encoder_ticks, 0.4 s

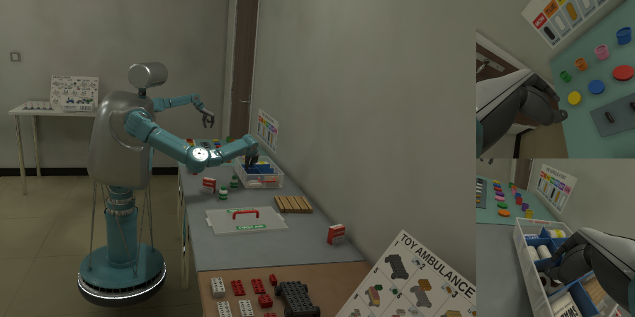R joints 73 28 -49 69 84 -62 -13, 651 -114 860, -11 32 -94, 74 66 14, 7, tips 15 31 124, 15 62 125, 7 44 74. L joints 62 75 -34 60 79 -62 -10, 544 656 892, 1 0 -100, -98 -21 -1, 12, tips 15 -28 124, 15 -66 126, 6 -43 74. Torso joints 201. Base. Camera 162 -1910 1482, 22 93 -30, 98 -21 7
2884,2368,1491,2836,3000,1339,1900,7,15,31,124,15,62,125,7,44,74,2749,2896,1665,2735,2950,1346,1938,12,15,-28,124,15,-66,126,6,-43,74,201,0,0,2048

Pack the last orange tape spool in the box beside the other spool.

2869,2364,1491,2827,2998,1351,1885,7,15,32,124,15,62,125,7,44,73,2749,2896,1665,2736,2950,1346,1938,12,15,-27,124,15,-66,126,6,-43,74,201,0,0,2048
